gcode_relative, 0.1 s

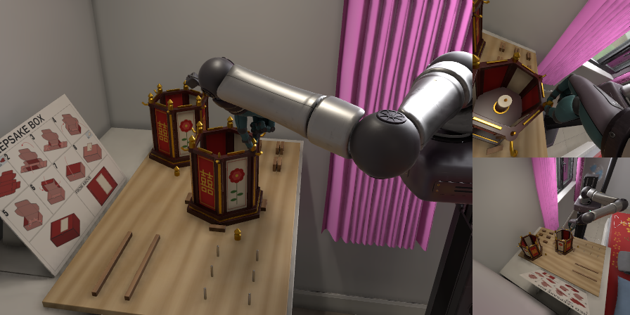R 470 -25 230, -5 -9 -99, -52 -85 10, 0, tips 14 35 123, 16 57 125, 7 43 70, -10 41 62, -21 40 56. Base. Camera 382 906 696, 12 -87 -48, -99 -13 0

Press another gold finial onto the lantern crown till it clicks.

G91 G1 X0.0 Y-0.1 Z-2.4 A0.0 B0.0 C0.0 S0.1
